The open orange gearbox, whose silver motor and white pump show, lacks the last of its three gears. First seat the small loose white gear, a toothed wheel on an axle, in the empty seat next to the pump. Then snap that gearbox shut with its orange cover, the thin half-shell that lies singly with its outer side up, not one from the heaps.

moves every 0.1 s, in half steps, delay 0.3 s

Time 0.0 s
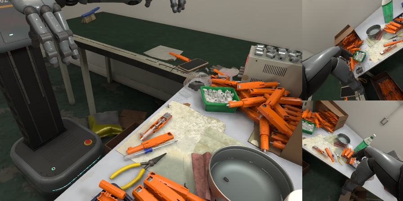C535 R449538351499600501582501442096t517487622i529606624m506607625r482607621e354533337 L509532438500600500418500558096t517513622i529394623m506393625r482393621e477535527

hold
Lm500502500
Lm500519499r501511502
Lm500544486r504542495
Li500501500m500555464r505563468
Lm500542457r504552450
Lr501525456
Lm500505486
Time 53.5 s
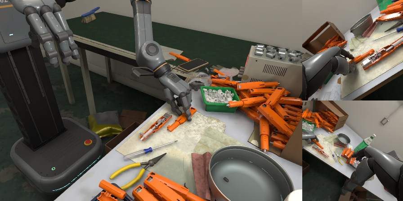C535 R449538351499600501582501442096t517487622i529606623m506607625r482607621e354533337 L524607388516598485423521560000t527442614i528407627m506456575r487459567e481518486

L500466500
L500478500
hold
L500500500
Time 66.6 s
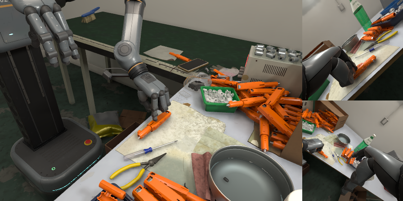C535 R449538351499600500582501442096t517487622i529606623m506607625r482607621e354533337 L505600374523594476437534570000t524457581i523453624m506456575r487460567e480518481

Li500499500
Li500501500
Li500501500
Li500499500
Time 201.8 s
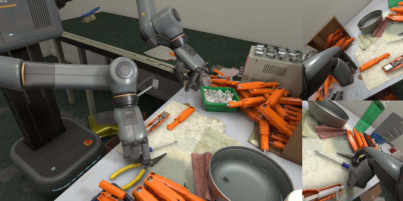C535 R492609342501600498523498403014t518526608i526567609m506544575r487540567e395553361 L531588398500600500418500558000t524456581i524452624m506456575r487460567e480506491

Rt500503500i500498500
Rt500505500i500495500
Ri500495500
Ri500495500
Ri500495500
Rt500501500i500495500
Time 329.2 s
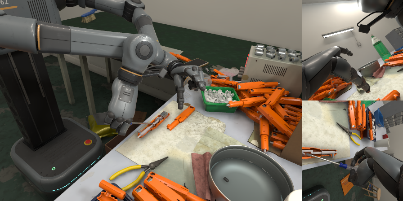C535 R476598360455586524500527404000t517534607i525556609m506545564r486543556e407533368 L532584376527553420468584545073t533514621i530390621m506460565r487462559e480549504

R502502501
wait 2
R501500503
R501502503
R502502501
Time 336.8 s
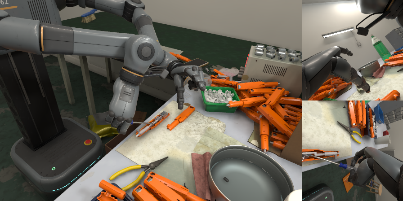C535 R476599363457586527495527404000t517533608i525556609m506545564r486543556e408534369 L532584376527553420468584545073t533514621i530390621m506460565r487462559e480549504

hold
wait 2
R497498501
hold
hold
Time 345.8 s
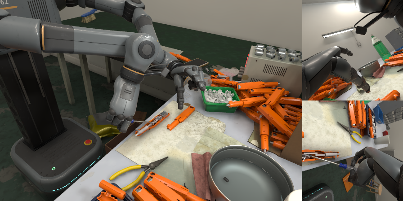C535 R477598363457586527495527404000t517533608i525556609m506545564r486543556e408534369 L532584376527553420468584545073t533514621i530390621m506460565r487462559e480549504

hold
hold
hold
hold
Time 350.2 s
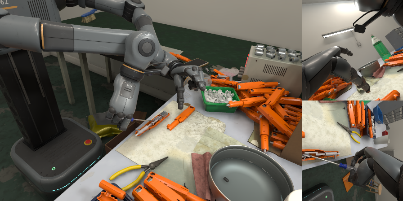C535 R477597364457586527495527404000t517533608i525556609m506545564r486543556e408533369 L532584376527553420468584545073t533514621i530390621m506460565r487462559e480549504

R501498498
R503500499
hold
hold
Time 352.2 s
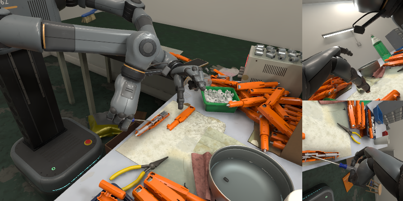C535 R477597364457586527495528404000t517533608i525556609m506545564r486543556e409533370 L532584376527553420468584545073t533514621i530390621m506460565r487462559e480549504

hold
R501500498
R503500499
hold
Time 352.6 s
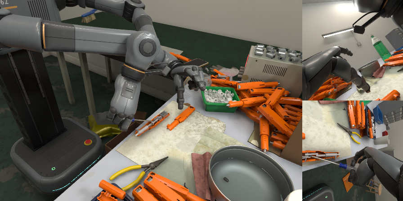C535 R477597364457586527495527404000t517533608i525556609m506545564r486543556e408533370 L532584376527553420468584545073t533514621i530390621m506460565r487462559e480549504

hold
hold
hold
hold
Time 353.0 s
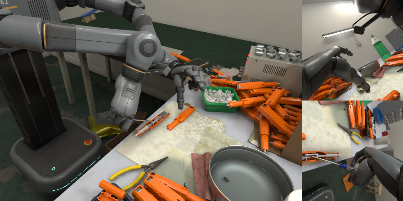C535 R478597364457586527495528404000t517533608i525556609m506545564r486543556e409533371 L532584376527553420468584545073t533514621i530390621m506460565r487462559e480549504

R500502500
hold
hold
hold
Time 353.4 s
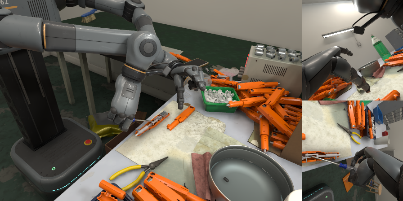C535 R478597363457586527495528404000t517533608i525556609m506545564r486543556e409533371 L532584376527553420468584545073t533514621i530390621m506460565r487462559e480549504

R500500500
R500502500
hold
R500502500e504496501
Re504496501
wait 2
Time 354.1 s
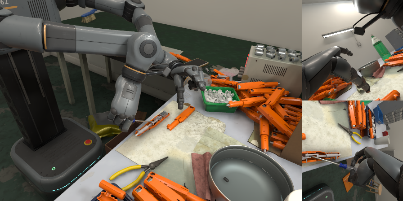C535 R478598364457586527495528404000t517533608i525556609m506545564r486543556e409533371 L532584376527553420468584545073t533514621i530390621m506460565r487462559e480550504

hold
R499500504500504500500
R497500508500508500500
R495500509500510500500
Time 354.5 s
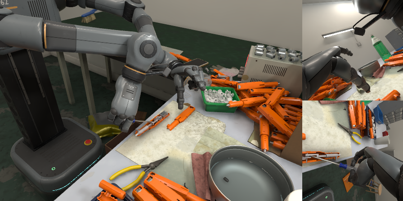C535 R478598363457586527495527404000t517533608i525556609m506545564r486543556e409533371 L532583376527553420468584545073t533514621i530390621m506460565r487462559e480549504

R495498509500510500500
R496498507500508500500e502492501
R496500507500508500500e504490501
R496500507500510500500t503513494e502492501
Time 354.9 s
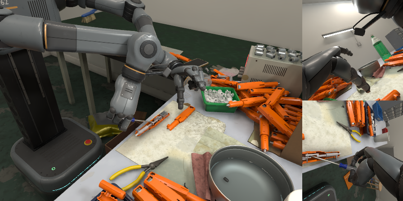C535 R477598365459586530488527405000t517533608i525556609m506545564r486543556e409534371 L532584376527553420468584545073t533514621i530390621m506460565r487462559e480550504

R496500507502508501500e502494501
R499498504502504501500e501490503
R500498500500502500500e501494503
hold
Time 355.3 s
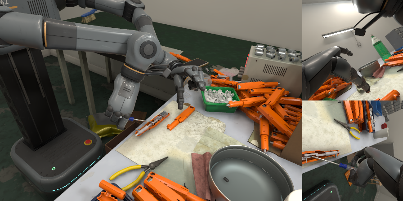C535 R476598367461586533482528406000t517533608i525556609m506545564r486543556e409532371 L532584376527553420468584545073t533514621i530390621m506460565r487462559e480550504

hold
hold
hold
R498498499
hold
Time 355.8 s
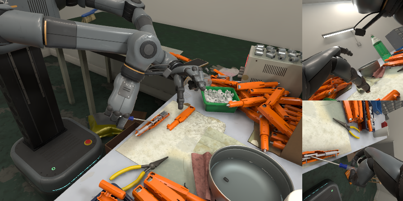C535 R476598367461586533481528406000t517533607i525556609m506545564r486543556e409531371 L532584376527553420468584545073t533514621i530390621m506460565r487462559e480549503

R498500499
R498500499
hold
hold
hold
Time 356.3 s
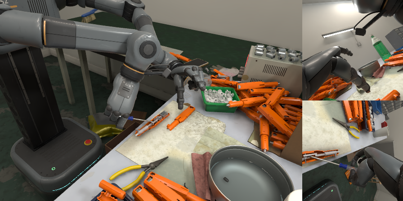C535 R476598367461586533481528406000t517533607i525556609m506545564r486543556e409531371 L532584376527553420468584545073t533514621i530390621m506460565r487462559e480549503

R498498499
hold
R498498499
R498498499
R498498499
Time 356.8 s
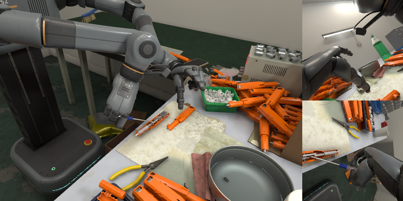C535 R476597367461586533481528406000t517533607i525556609m506545564r486543556e409531370 L532584376527553420468584545073t533514621i530390621m506460565r487462559e480549503

hold
R498498499
R496498499e499488496
Re498488499
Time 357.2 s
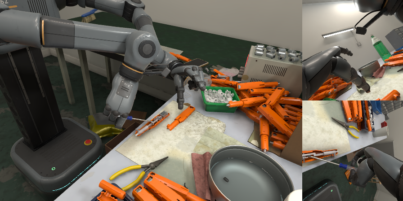C535 R475597367461586533481528406000t517533607i525556609m506545564r486543556e409530370 L532584376527553420468584545073t533514621i530390621m506460565r487462559e480549503

R498498499
R498498499
R496500499
R496498499
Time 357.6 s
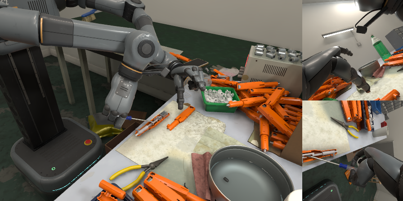C535 R475597366461586533481528406000t517533607i525556609m506545564r486543556e408529369 L532583376527553420468584544073t533514621i530390621m506460565r487462559e480549504

hold
R496498501
hold
R497498501
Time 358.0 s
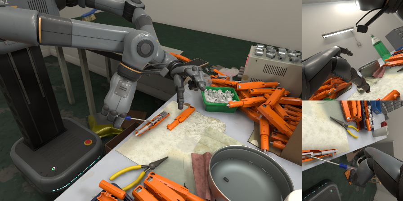C535 R474597366461586533481528406000t517533607i525556609m506545564r486543556e408529368 L532584376527553420468584545073t533514621i530390621m506460565r487462559e480549504

R497498503
R497498503
R495498503e499492496
R494498504e499484497 Le500498500
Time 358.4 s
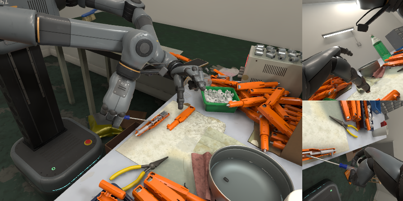C535 R473596367461586533481528406000t517533607i525556609m506545564r486543556e407528367 L532584376527553420468584545073t533514621i530390621m506460565r487462559e480549504

R496498505e502486501
hold
hold
hold
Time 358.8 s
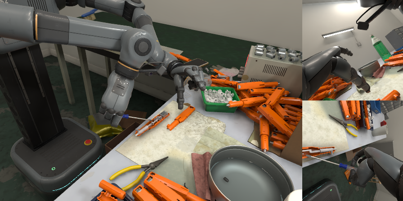C535 R472596368461586533481528406000t517533607i525556609m506545564r486543556e407526367 L532584376527553420468584545073t533514621i530390621m506460565r487462559e480549503

R500498500
R501498503
R503500503
R503500503
hold
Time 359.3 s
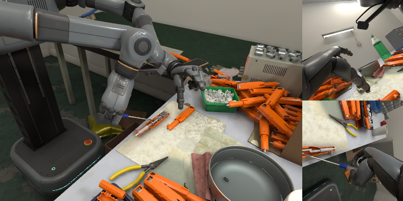C535 R472596368461586533481528406000t517533607i525556609m506545564r486543556e407526367 L532584376527553420468584545073t533514621i530390621m506460565r487462559e480549504

R501498503
R503498503
R503500503
hold
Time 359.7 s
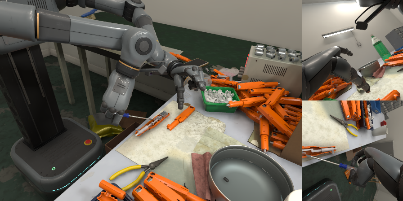C535 R473596368461586533481528406000t517533607i525556609m506545564r486543556e407526368 L532584376527553420468584545073t533514621i530390621m506460565r487462559e480549503

hold
R500500500
hold
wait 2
R502500501
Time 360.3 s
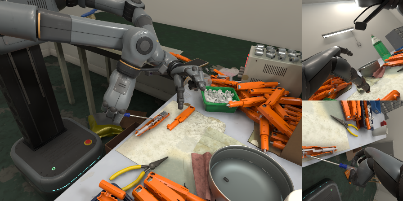C535 R474596369461586533481528406000t517533607i525556609m506545564r486543556e408526368 L532584376527553420468584545073t533514621i530390621m506460565r487462559e480549503

hold
R503500499
hold
hold
hold
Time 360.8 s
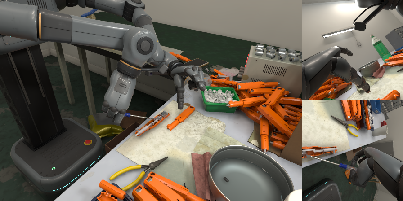C535 R474596369461586533481528406000t517533607i525556609m506545564r486543556e408526369 L532584376527553420468584545073t533514621i530390621m506460565r487462559e480549503

R501500498
hold
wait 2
R501500498
hold
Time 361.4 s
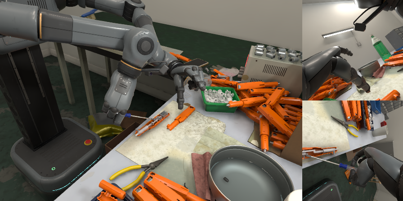C535 R474596368461586533481528406000t517533607i525556609m506545564r486543556e408526369 L532584376527553420468584545073t533514621i530390621m506460565r487462559e480549503

hold
hold
R499498502
hold
hold
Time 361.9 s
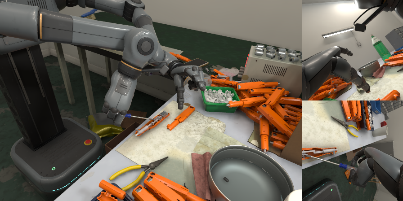C535 R474596368461586533481528406000t517533607i525556609m506545564r486543556e408526369 L532584376527553420468584545073t533514621i530390621m506460565r487462559e480549503

R499498502
hold
hold
R502500501
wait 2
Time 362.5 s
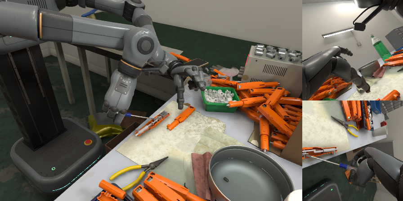C535 R474595369461586533481528406000t517533607i525556609m506545564r486543556e408526369 L532584376527553420468584545073t533514621i530390621m506460565r487462559e480549503

hold
hold
R501500498
hold
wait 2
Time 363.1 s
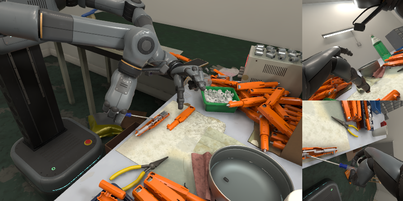C535 R474595369461586533481528406000t517533607i525556609m506545564r486543556e408526370 L532584376527553420468584545073t533514621i530390621m506460565r487462559e480549503

R499498502
R499498504
R496498505
R496498505
R498500506
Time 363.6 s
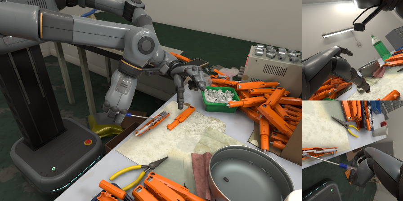C535 R474595369461586533481528406000t517533607i525556609m506545564r486543556e408526369 L532584376527553420468584545073t533514621i530390621m506460565r487462559e480549503

R500500506
R499500508
R500500506
R503500505
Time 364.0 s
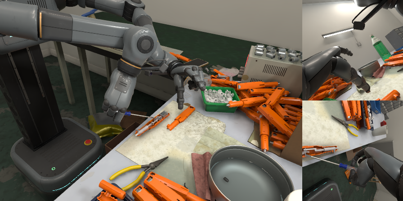C535 R474595370461586533481528406000t517533607i525556609m506545564r486543556e408526369 L532584376527553420468584545073t533514621i530390621m506460565r487462559e480549503

R503500505
R501502504
hold
R500502500
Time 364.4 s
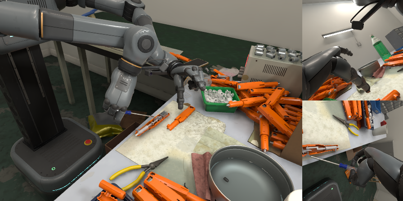C535 R474595371461586533481528406000t517533607i525556609m506545564r486543556e408526369 L532584376527553420468584545073t533514621i530390621m506460565r487462559e480549503

R500502500
hold
hold
hold
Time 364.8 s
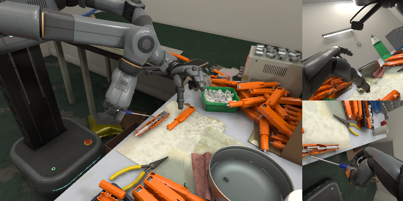C535 R474596372461586533481528406000t517533607i525556609m506545564r486543556e409526370 L532584376527553420468584545073t533514621i530390621m506460565r487462559e480549503

R500500500
hold
R501502498
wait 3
R503498499
hold
